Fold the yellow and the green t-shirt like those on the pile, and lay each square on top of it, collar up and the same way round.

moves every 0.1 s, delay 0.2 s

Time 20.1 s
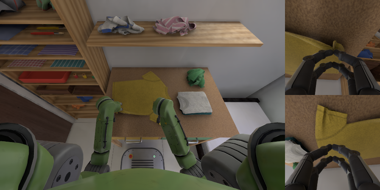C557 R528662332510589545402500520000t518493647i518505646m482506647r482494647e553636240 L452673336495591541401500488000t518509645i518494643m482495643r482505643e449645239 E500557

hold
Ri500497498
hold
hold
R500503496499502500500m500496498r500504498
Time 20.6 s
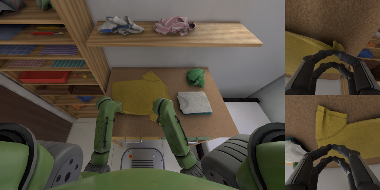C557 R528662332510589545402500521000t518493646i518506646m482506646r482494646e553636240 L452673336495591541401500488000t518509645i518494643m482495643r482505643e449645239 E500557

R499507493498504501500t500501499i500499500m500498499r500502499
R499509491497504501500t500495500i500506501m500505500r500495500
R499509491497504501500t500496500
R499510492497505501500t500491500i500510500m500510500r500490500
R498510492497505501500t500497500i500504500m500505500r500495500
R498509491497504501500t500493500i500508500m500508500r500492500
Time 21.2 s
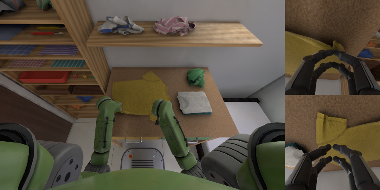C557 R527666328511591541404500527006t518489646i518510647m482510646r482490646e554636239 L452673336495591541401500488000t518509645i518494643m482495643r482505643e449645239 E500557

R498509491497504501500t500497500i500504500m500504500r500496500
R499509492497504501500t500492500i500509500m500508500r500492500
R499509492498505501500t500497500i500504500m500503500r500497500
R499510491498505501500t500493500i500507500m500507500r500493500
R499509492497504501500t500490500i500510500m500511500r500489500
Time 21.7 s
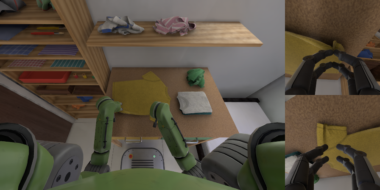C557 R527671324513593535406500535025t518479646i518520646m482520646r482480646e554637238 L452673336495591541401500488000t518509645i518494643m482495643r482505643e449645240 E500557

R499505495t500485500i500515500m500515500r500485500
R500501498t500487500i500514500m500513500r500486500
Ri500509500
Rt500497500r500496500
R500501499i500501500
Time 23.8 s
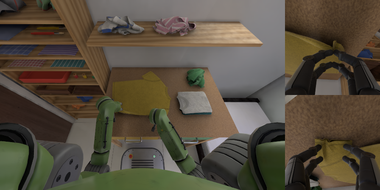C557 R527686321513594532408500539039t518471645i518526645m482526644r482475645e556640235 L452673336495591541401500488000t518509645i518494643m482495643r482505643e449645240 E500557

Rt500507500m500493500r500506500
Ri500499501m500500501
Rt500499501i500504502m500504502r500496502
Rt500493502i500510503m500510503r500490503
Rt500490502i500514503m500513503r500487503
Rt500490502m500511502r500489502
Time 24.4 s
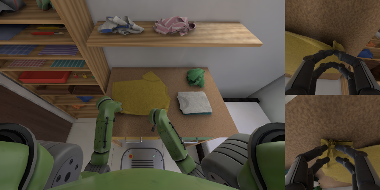C557 R527686321514594532408500539021t518480645i518517644m482517644r482483644e556640235 L452673336495591541401500488000t518509645i518494643m482495643r482505643e449645240 E500557

Rt500492501i500508502m500506501
Rt500494501i500506501
Ri500505501
Rt500501500i500501500m500498500r500502500
Rt500505498i500492498m500492498r500508498
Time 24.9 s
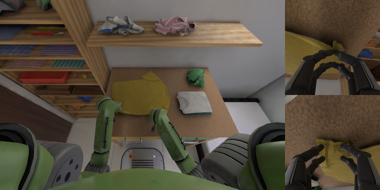C557 R527686321513594532408500539044t518469647i518529646m482529647r482470647e556640236 L452673336495591541401500488000t518509645i518494643m482495643r482505643e449645240 E500557

Rt500512497i500483496m500483496r500517496
Rt500517496i500476493m500478493r500522493
Rt500512497i500484495m500485495r500515495
Rt500507499i500492498m500493498r500507498
Rt500501501i500500502m500501502r500500502
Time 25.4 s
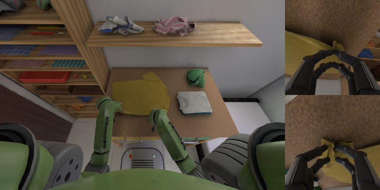C557 R527686321514594532408500539007t518485643i518508641m482509641r482491641e556640235 L452673336495591541401500488000t518509645i518494643m482495643r482505643e449645239 E500557

Ri500503503m500503503r500497503
Rt500496502i500507503m500507503r500493503
Rt500493503i500511504m500511504r500489504
Rt500493502i500512503m500511503r500489503
Rt500494502i500508502
Ri500506502
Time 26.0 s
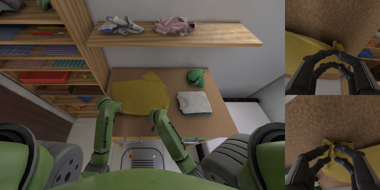C557 R527686321514594532408500539017t518482645i518515645m482517645r482484645e556640235 L452673336495591541401500488000t518509645i518494643m482495643r482505643e449645240 E500557

Rt500501500i500499500m500497499r500503499
Rt500506498i500490497m500489497r500511497
Rt500512496i500483494m500482494r500518494
Rt500513495i500481493m500482493r500518493
Rt500514494i500481491m500481491r500519491
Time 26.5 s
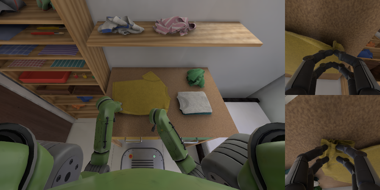C557 R527686321514594532408500539010t518485644i518511643m482511643r482489643e556640235 L452673336495591541401500488000t518509645i518494643m482495643r482505643e449645240 E500557

Rt500510497i500488495m500488495r500512495
Rt500513495i500484493m500484493r500516493
Ri500483492
Rt500518491i500476486m500477487r500523487
Rt500519490i500475485m500476486r500524486
Rt500520489i500474484m500475485r500525485
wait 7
R500492501
R500484503500499500500
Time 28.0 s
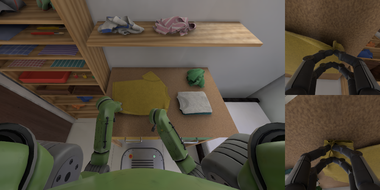C557 R527686321514594532408500539000t518490644i518506643m482505642r482495642e556640235 L452673336495591541401500488000t518509645i518494643m482495643r482505643e449645240 E500557

R499480505500498500500t500520489
R499481507500497500500
R499481508500496500500
R499482509499496500500
R498482510499496500500
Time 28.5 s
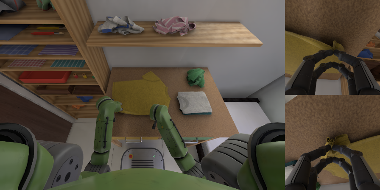C557 R526677324512594532406500535000t518490644i518506643m482505642r482495642e554638238 L452673336495591541401500488000t518509645i518494643m482495643r482505643e449645240 E500557

R498483511500495500500
R498483513500494500500
R498484514500494500500
R498485515500494500500
R497486515500493500500 L500499500
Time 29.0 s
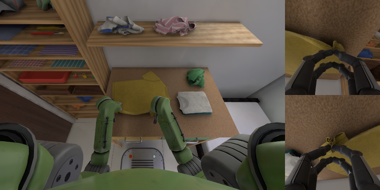C557 R525668331509594532403500526000t519490644i518506643m482505642r482495642e550637245 L452673336495591541401500488000t518509645i518494643m482495643r482505643e449645239 E500557

R497487516500493500500 L499496503499500500500
R497488517500493500500 L499492507498500500500
R497489518500492500500 L499491509497500500500
R497489519500491500500 L499493510497500500500
R497491519500491500500 L499494511497500499500
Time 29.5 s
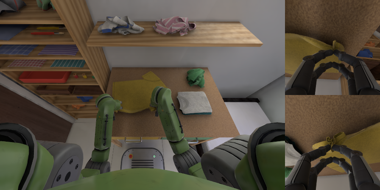C557 R524662340504594533401500513000t519490644i518506643m482505642r482495642e546635254 L452671339495592539401500488000t518509645i518494643m482495643r482505643e449645245 E500557

R497492519500491500500 L498495510497500499500
R497493520500491500500 L498496510498500500500
R497494520500491500500 L499497510498500500500
R497496520500491500500 L499497511497500500500
R496497520500491500500 L499497511497500500500
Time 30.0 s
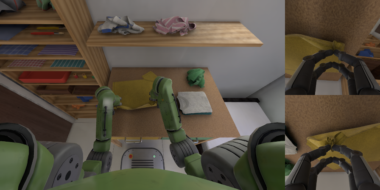C557 R522658351499595532400500496000t519491644i518506643m482505642r482495642e543632264 L451669344496594534401500488000t518509645i518494643m482495643r482505643e450644254 E500557

R497498520500491501500 L498498511498500500500
R497499520500490501500 L499499511498500500500
R497501520501490500500 L499500510497500500500
R497502519501492500500 L499501509
R498501511501495500500 L499501506499500499500
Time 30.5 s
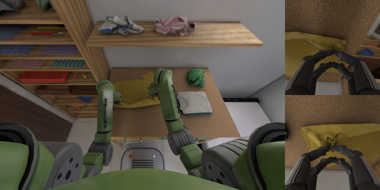C557 R520658362493595531402500479000t519491644i518506643m482505642r482495642e542630274 L450669350496596529401500488000t518509645i518494643m482495643r482505643e450642263 E500557

hold
hold
hold
R500499499
hold
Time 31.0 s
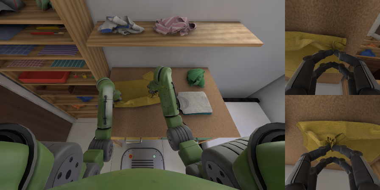C557 R519658365492595531403500474000t519491644i518506643m482505642r482495642e541630277 L450669352497596528401500488000t518509645i518494643m482495643r482505643e450642265 E500557

hold
hold
hold
hold
hold
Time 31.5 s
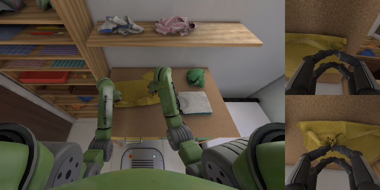C557 R519659365492595531403500475000t519491644i518506643m482505642r482495642e541630276 L450669352497596528401500488000t518509645i518494643m482495643r482505643e450642265 E500557

L500499499
hold
R499501506499497500500 L499500503499500500500
R498504514499493500500e499494514 L498502507498500500500
R497506519500491500500e499494517 L497504510497500500500
R497507519500491500500e499495517 L497505510497500500500
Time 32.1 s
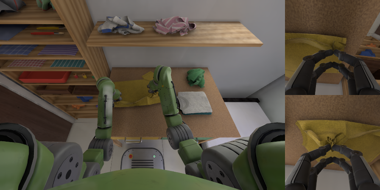C557 R518659368491595530405500470000t519491644i518506643m482505642r482495642e541629280 L449670354497596527401500488000t518509645i518494643m482495643r482505643e450642267 E500557

R497508518500492500500e499496515 L497505509497500500500
R497508517501492500500 L497504509498500500500
R498510515501492500500 L497505508498500500500
R498510514500493500500 L497506507498500499500
R498512514500494500500 L497507507498500499500
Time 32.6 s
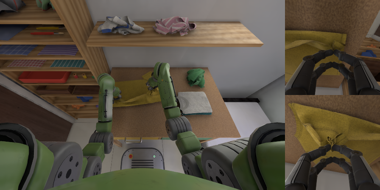C557 R517665377487595528410500456000t519491644i518506643m482505642r482495642e540626287 L448673359497598521401500488000t518509645i518494643m482495643r482505643e450640273 E500557

R498513514500494500500 L497508507497500500500
R498514512501494500500 L497508507497500500500
R498514511501494500500 L498508506498500500500
R499515509500495500500 L499509504498500500500
R499514508500496500500 L499509504498500500500
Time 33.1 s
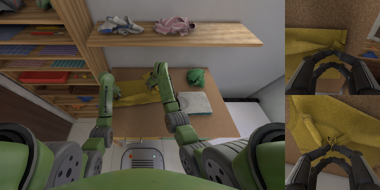C557 R515672385484595525416500446000t519491644i518506643m482505642r482495642e540625294 L446677362498599516401500488000t518509645i518494643m482495643r482505643e449639278 E500557

R499515507501496500500 L499509504497500500500
R499516506501497500500 L499509504
R500517505500497500500 L500509503498500499500
R500517504 L500509502498500499500
R500510502 L500507500498500500500
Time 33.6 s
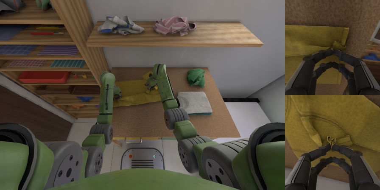C557 R515681389482596524420500440000t519491644i518506643m482505642r482495642e539625298 L446683365499599512401500488000t518509645i518495643m482495643r482505643e449638282 E500557

hold
R500500498
hold
hold
hold
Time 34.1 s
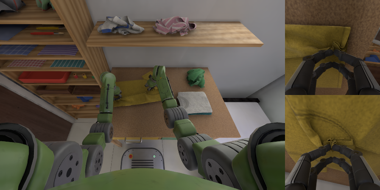C557 R514684390482596524420500440000t519491644i518506643m482505642r482495642e539625298 L446685365499600510401500488000t518509645i518495643m482495643r482505643e449638283 E500557

hold
R501498499
hold
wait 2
R501492494500502500500 L501495497
R501484489499504500500 L501491496
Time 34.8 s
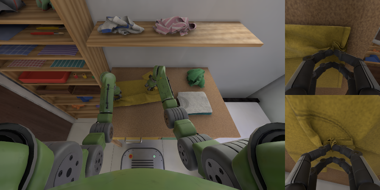C557 R515684390482596524420500440000t519491644i518506643m482505642r482495642e539625298 L446685365499599510401500488000t518509645i518495643m482495643r482505643e449638283 E500557

R501481486499505499500 L501490494
R502482485499505499500 L501491493
R502484485499505499500 L501491493
R503484486498505499500 L501491494
R503486485498506499500 L501492493
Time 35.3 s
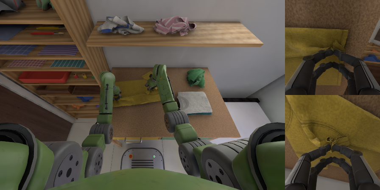C557 R516675383485596524415500447000t519491644i518506643m482505642r482495642e540626293 L446680363499599510401500488000t518509645i518495643m482495643r482505643e449638282 E500557

R502487485498506499500 L501493493
R502488484498505500500 L501493493
R503489483499505500500 L501494492
R503490481499506499500 L501495491
R503491479498506499500 L501495490
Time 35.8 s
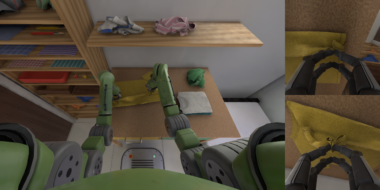C557 R517669375489597523410500456000t519491644i518506643m482505642r482495642e540627287 L446677359499599510401500488000t518509645i518495643m482495643r482505643e449638279 E500557

R503491477498506499500 L501495489
R504492475498507500500 L502495488
R504493474498507500500 L502496487
R504493474498507499500 L502496487
R503494477499506499500 L502496488
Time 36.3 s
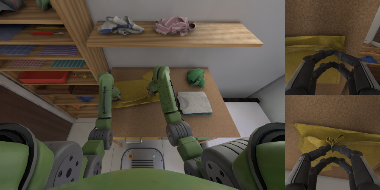C557 R519664363492597522406500467000t519491644i518506643m482505642r482495642e541628278 L447675354499599510401500488000t518509645i518495643m482495643r482505643e449638275 E500557

R503495480498505500500 L502497490
R502497485498504500500 L501498492
R502498491498502499500 L501499495
R501500497497501499500
R500501502496500499500 L500500501499500500500
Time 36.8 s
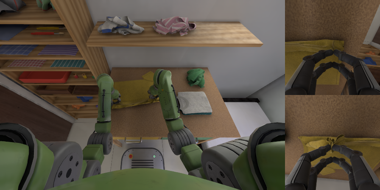C557 R520662355495598520403500475000t519491644i518506643m482505642r482495642e542629272 L448673350499599510401500488000t518509645i518495643m482495643r482505643e449638271 E500557

R499501507496498499500 L499500503498500500500
R499502510496498499500 L499501504497500499500
R499503511496497499500 L499502505497500499500
R499503513496497499500 L498502507497500500500
R498503514496497499500 L498503507497500500500
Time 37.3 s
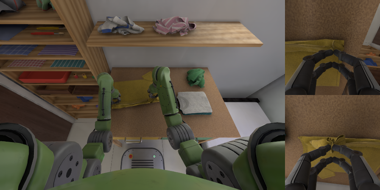C557 R520664359496599512404500472000t519491644i518506643m482505642r482495642e541626279 L447674352500600506401500488000t518509645i518495643m482495643r482505643e449637274 E500557

R498504515496497499500 L499503507497500500500
R498505514497496498500 L499503506497500500500
R498506514497496498500 L499502506497500500500
R499506513497496499500 L498503506
R499507512498497499500 L499504506498500499500
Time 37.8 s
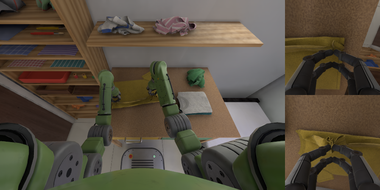C557 R519667366499600505406500466000t519491644i518506643m482505642r482495642e538622290 L447676355500600500401500488000t518509645i518495643m482495643r482505643e449635281 E500557

R499510511498497499500e498497508 L499505506498500499500e499501512
R498512512498496499500e497492515 L499506505498500500500
R499514513498496499500e497494517 L499508505497500500500e500500506
R498516513498496499500 L499507506497500500500
R499519512498496499500 L499509506
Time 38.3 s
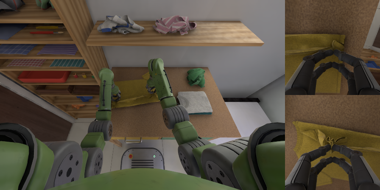C557 R518673374501600499409500459000t519491644i518506643m482505642r482495642e536617298 L446679359501600495401500488000t518509645i518495643m482495643r482505643e448633286 E500557

R498519512498496500500 L499509506498500500500
R498520512499495500500 L499510505498500500500
R499520512499495499500 L499509505498500499500
R500512507 L500505502
R500503502 L500501501500500500500
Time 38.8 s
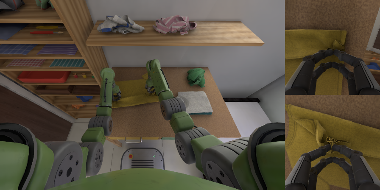C557 R517682380502600495412500453000t519491644i518506643m482505642r482495642e534615307 L445684362501600491401500488000t518509645i518495643m482495643r482505643e448632291 E500557

hold
L501498498
hold
hold
hold
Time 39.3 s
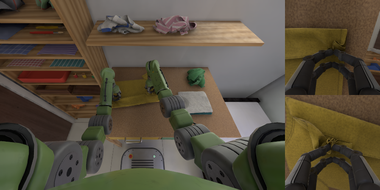C557 R517683381503600495412500452000t519491644i518506643m482505642r482495642e534615308 L445684362501600491401500488000t518509645i518495643m482495643r482505643e448632291 E500557

L501499499
hold
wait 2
Rt500518491i500477487m500478487r500522487 L499499498t500481490i500523487m500523487r500477487
Rt500508497i500489496m500490496r500510496 L497499498t500491496i500511495m500511495r500490495
Rt500492502i500510503m500511503r500489503 L495499498t500507500i500491502m500491502r500510502
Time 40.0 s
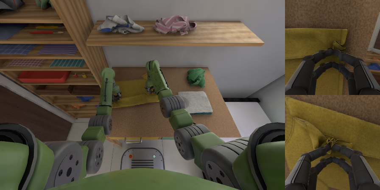C557 R517683380502600495412500452000t519491644i518506643m482505642r482495642e534615308 L445684362501600491401500488000t518509645i518495643m482495643r482505643e448632291 E500557

Rt499493502i500511504m500511504r500489504 L495499499t500506502i500490504m500490504r500511504
Rt499487502i500518503m500516503r500484503 L495500499t500513502i500482504m500485503r500515503
Rt500496501i500507502m500507502r500493502 L496500498t500506502i500491502m500492502r500508502
Rt500494500i500507500m500508500r500492500 L496499498t500507500i500491500m500491500r500509500
Rt500491500i500509500m500510500r500490500 L496498498t500509500i500490500m500489500r500511500
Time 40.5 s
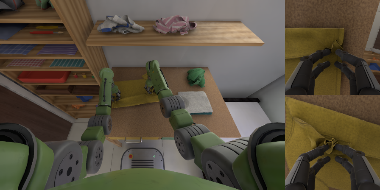C557 R517683380502600495412500452023t518480647i518519647m482518646r482482646e534615308 L443684362501600491401500488022t518519647i518482647m482483646r482517646e447632291 E500557

Rt500489500i500510500m500511500r500489500 L498499499t500509500m500490500r500510500
R501499499501500500500t500499500i500502500m500502500r500498500 L500499499t500501500i500499500m500498500r500502500
R501494500503500502500t500498500i500503500m500503500r500497500 L501494501502500501500t500503500i500496500m500496500r500504500
R500488502505500503500t500497500i500503500m500503500r500497500 L501488502505500501500i500497500
R500484503506500503500t500494500i500505500m500505500r500495500 L501485503507500501500t500504500i500496500m500496500r500504500
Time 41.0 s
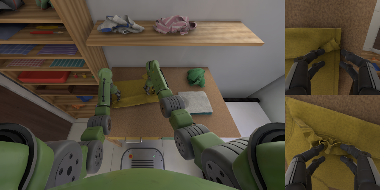C557 R517683381502600496412500452039t518472647i518528647m482528647r482472647e534615307 L441684362501600491401500488039t518527647i518473647m482473646r482528647e447632290 E500557

R501484502506500503500t500498500i500502500m500502500r500498500 L501484503507500501500
R501485503506500503500t500498500i500503500m500503500r500497500 L501485503507500501500t500502500i500497500m500497500r500502500
R501485504506500504500t500498500i500503500m500503500r500497500 L501486504507500501500t500502500r500502500
R505485504509502504500i500503500m500503500r500497500 L502486506509500501500
R509486503511504505500t500498500i500503500r500497500 L502485509512500501500t500502500r500502500
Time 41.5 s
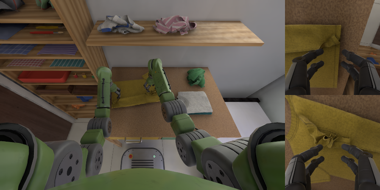C557 R517676383496600507412500452049t518467647i518532647m482532647r482468647e536618303 L441677364499600503401500488048t518532647i518468647m482468646r482532647e447633287 E500557

R511486503512505505500t500498500m500502500 L502484509514500502500t500501500i500499500m500499500
R512486504513506505500t500498500i500502500m500502500r500498500 L502485508514500502500t500501500i500498500
R512487504513506506500 L502485509514500502500m500499500r500501500
R511487504512505506500t500498500i500502500m500502500r500498500 L502485510513500501500t500501500m500498500r500501500
R511487504512505505500 L502485511513500501500
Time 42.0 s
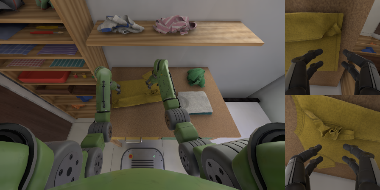C557 R522667387488595531408501461055t518464647i518536647m482536647r482464647e541625293 L442668370496596527401500488052t518534647i518466647m482466646r482534646e448637282 E500557

R511487504513505505500t500498500i500502500m500502500r500498500 L502486510514500502500t500501500i500499500r500501500
R511487504513505505500 L502485510514500502500t500501500r500501500
R510487503512505505500 L502485508513500502500
R507492502508504503500 L501491505509500501500
R503497500
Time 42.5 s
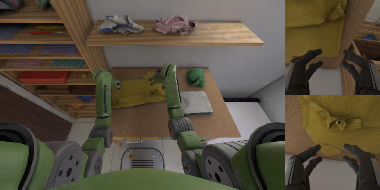C557 R527661390484585550405501468059t518462647i518538647m482537646r482462647e545631284 L443661376494588547401500488054t518535647i518465647m482465646r482535646e449640276 E500557

hold
hold
L500499499
hold
hold
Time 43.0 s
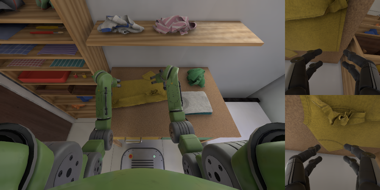C557 R528660390484582554404500471060t518462647i518538647m482538646r482462647e545632283 L443660378494585552401500488055t518535647i518465647m482465646r482535646e449640275 E500557

R500499498 L500499498
hold
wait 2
R500499498 L500499498
R500499496 L500499496 B502500500
R499499494 L500499494 B505499500
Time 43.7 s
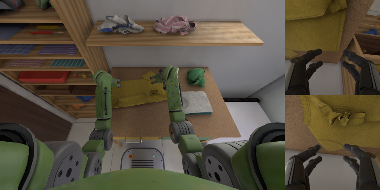C557 R528660390484582554404500471060t518462647i518538647m482538646r482462647e545632283 L443660377494585552401500488055t518535647i518465647m482465646r482535646e449640275 E500557

R499500492 L499500492 B507499500
R499500491 L499500491 B509498500
R499500489 L498500489 B511498500
R498500486 L498500486 B513498500
R498499485 L498499485 B514498500
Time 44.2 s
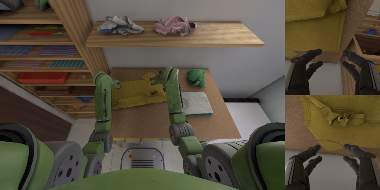C557 R527660387484582554404500471060t518462647i518538647m482538646r482462647e545633280 L443660374494585552401500488055t518535647i518465647m482465646r482535646e449641272 E500557

R498499484 L498499483 B515498500
R498500483 L498499483 B516497500
R497499483 L498500484 B516497500
R497499484 L498500484 B516497500
R498500485 L498500484 B515498500
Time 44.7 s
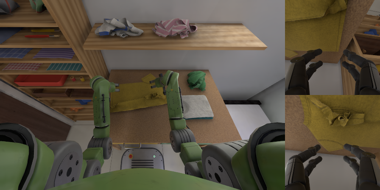C557 R526660379484582554404501471060t518462647i518538647m482538646r482462647e546635273 L442660366494585552401500488055t518535647i518465647m482465646r482535646e449643265 E500557

R498500485 L498499485 B513498500
R498499487 L498499487 B512498500
R499499488 L498499488 B510498500
R499499491 L499499491 B508499500
R499500493 L500500494 B506499500
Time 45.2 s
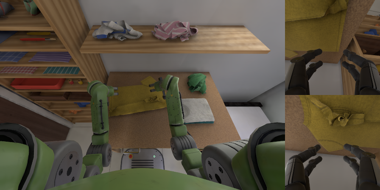C557 R525660371484582554404500471060t518462647i518538647m482538646r482462647e546636266 L440660358494585552401500488055t518535647i518465647m482465646r482535646e449643258 E500557

L500499496 B504500500
hold
hold
hold
hold
